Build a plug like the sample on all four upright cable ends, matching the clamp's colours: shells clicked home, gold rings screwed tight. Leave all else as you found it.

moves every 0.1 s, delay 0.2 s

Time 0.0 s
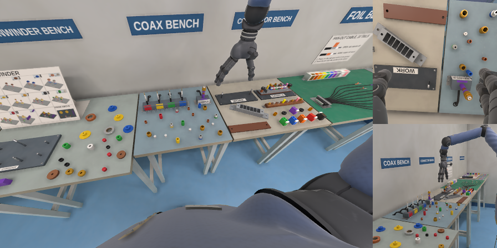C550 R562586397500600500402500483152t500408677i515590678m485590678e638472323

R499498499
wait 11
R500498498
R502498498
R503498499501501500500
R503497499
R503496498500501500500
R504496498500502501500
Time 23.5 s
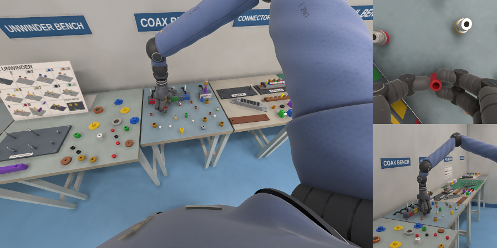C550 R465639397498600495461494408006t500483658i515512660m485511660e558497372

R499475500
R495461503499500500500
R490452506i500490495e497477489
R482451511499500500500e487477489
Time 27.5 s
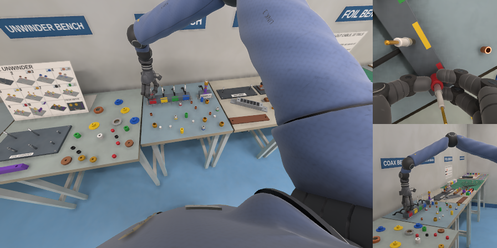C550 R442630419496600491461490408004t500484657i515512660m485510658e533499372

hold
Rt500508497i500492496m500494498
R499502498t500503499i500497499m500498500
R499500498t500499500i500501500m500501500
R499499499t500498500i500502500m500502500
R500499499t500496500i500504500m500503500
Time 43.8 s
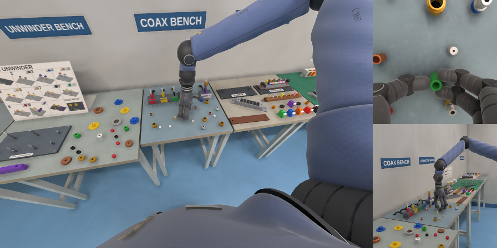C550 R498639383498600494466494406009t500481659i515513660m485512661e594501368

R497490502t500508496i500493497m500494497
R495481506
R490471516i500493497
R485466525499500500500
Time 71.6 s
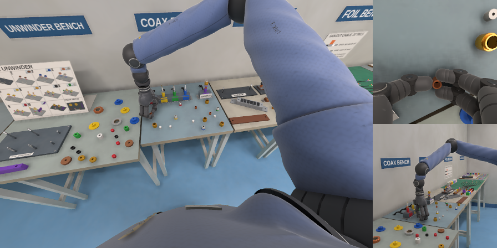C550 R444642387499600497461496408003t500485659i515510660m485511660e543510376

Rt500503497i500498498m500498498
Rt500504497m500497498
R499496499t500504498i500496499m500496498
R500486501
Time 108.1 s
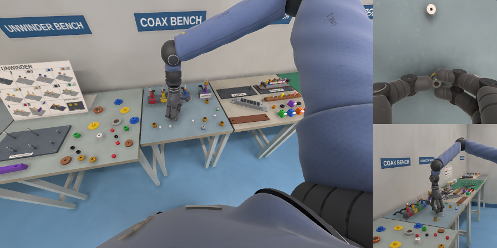C550 R482637380497600493461493408002t500485659i515509660m485509660e582505372

R478465530m500498500e481484497
R477467533500499500500t500503498m500498499e477484497
R477470535t500504498i500496498m500497498
R476469536500500500500t500505498
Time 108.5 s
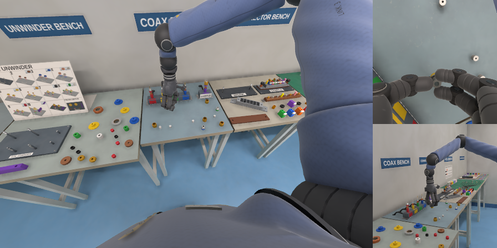C550 R476625390497600493461493408001t500486658i515509660m485509660e577498371

R476471536
R476473535500500500500m500497499
R477476533500500501500i500495498e469494499
R481479528e471494498
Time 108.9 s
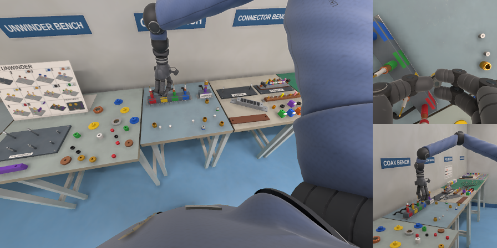C550 R467612405497600492462492408000t500487658i515509660m485509660e566493370

R486483521
R490489513
R495494506
hold
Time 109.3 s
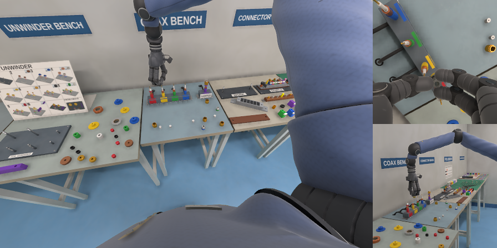C550 R459604417496600491462491408000t500487658i515509660m485509660e555489369

hold
R499499499
R499499500t500503498i500497498m500498499
R502501502
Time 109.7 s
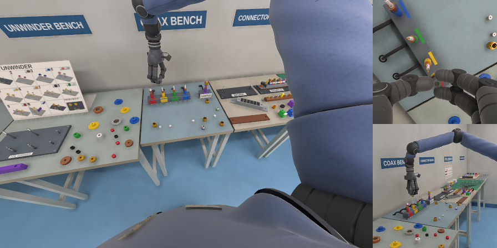C550 R458603419496600492462491408000t500487658i515509660m485509660e553489369

R505502505
R505503505
R504504504
R501504502
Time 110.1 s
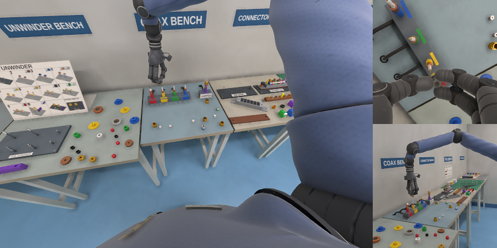C550 R459604420496600492462491408000t500486658i515509660m485509660e553490369

R500504500
R499505499
R499507498
R499509498
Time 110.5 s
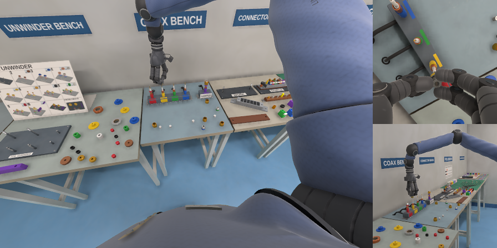C550 R460606422496600492462491408000t500486658i515509660m485509660e554491369

R499512499
R500515499
R500516499
R499514498
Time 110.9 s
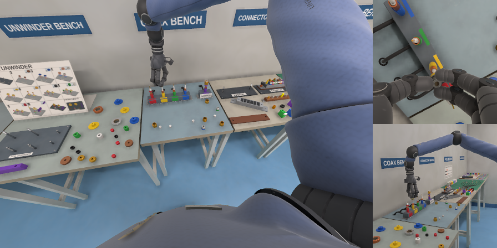C550 R460610422496600492462491408000t500486658i515509660m485509660e554494371

R499509499
R499504499
R499504499
R499505499
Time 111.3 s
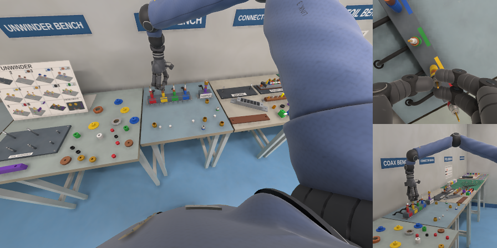C550 R460616422496600492462491408000t500487658i515509660m485509660e554497372

R499508499t500504499i500496499m500497499
R499511499t500504499i500495499m500497499e495507503
R499514499
R498517499
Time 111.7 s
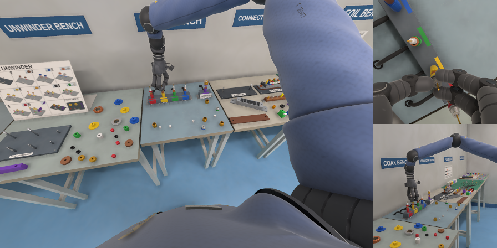C550 R460617422496600492462491408000t500487657i515509659m485508659e554498373

R498519499
hold
R498518499
hold
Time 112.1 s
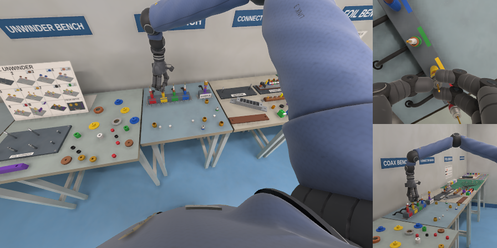C550 R460618423496600493462492408000t500487655i515509657m485508658e553499374

hold
R498512499
R498506498
R498500498
R498496498
R498495498
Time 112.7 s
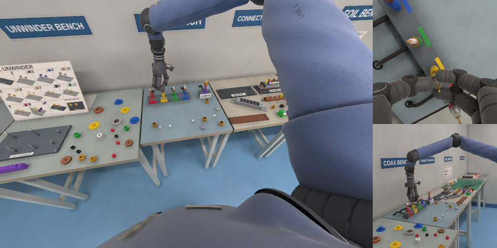C550 R460618423496600492462492408000t500487656i515509658m485508658e553499374

R498495498
hold
R498496499t500505498m500498499
hold
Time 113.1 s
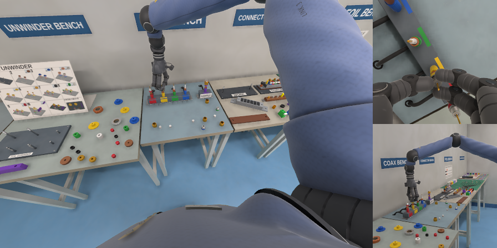C550 R460617422496600492462491408000t500487658i515509661m485507659e554498372

hold
R499498499
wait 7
Ri500494497m500498499
Rt500502497i500497497m500500499
R498497499t500495500i500506498m500509500
R498496499t500487500i500514499m500515500
Rt500486502i500514500m500515501
Rt500489501i500513500m500513501
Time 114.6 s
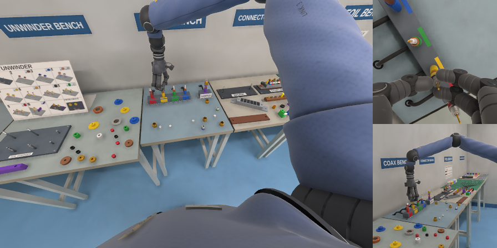C550 R460616422496600492462491408005t500485658i515512660m485511659e554498372

R500498498t500495500i500507500
R502489496i500503500m500504500
R506479492
R517475481
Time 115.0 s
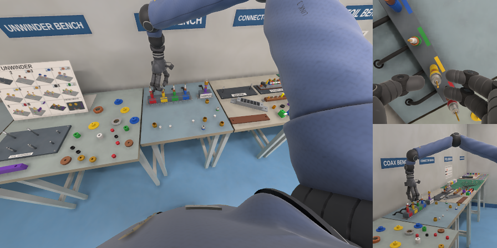C550 R460615422496600492462491408032t500472659i515526660m485526660e554497372

R528478470
R536488464500503499500e544491492
R538498461500505499500e547497493
R538506460499506499500e548503494
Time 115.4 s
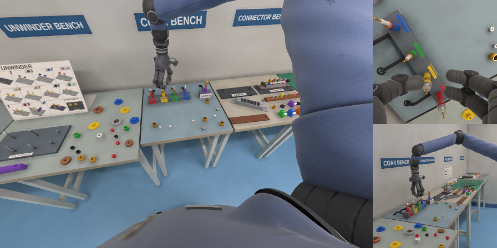C550 R469607413496600493461492408033t500471659i515527660m485527660e564491369

R538510460499506500500e547506494
R538513461499507500500
R538513461499507499500
R538515461499506499500
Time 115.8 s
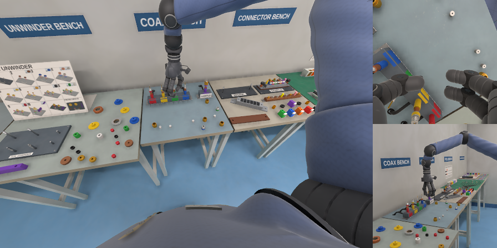C550 R484610397495600494453492412033t500472659i515527660m485527660e584491366

R536516462500506499500e540511491
R535518463500506499500e538512490
R535519463499506499500e538514490
R536520463499506500500e539515488
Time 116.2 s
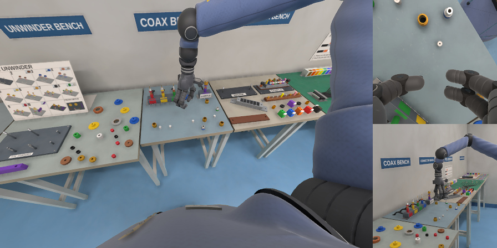C550 R500617382496600495445493417033t500471659i515527660m485527660e602495362

R535520464500507500500
R531519467500507499500
R528519470500506499500
R520515478
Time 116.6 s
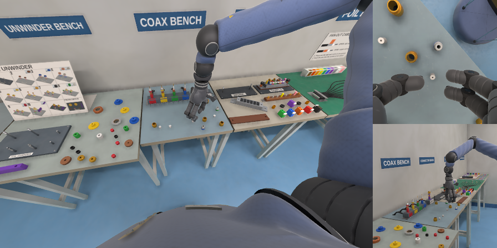C550 R514625367495600495437493422033t500472659i515527660m485527660e617500357

R512511486499501500500
R505505493
hold
hold
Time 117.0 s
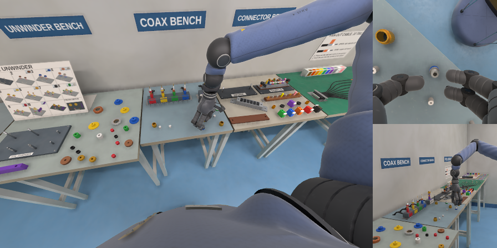C550 R522632359495600495434493425033t500472659i515527660m485527660e626506355

hold
R500504499t500507500i500495500m500495500
R500510499e499504502
R500513500i500495500m500495500e498506503
R499512500t500503500i500495500m500495500e499509504
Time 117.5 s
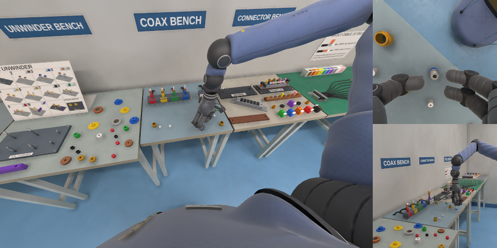C550 R522632359495600495434493425030t500473659i515526660m485526660e626507355

R499509499i500495500m500495500
R499505498t500502499i500495500m500495500
R499502499t500503499i500495500m500495500
Rt500504500i500495500m500495500
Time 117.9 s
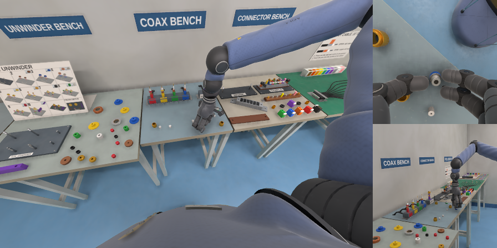C550 R522638359495600495434493425018t500479659i515519660m485519660e625509356

Rt500504500i500495500m500495500
Rt500504500i500495500m500495500
Rt500504500i500495500m500495500
Rt500499500i500495500m500495500
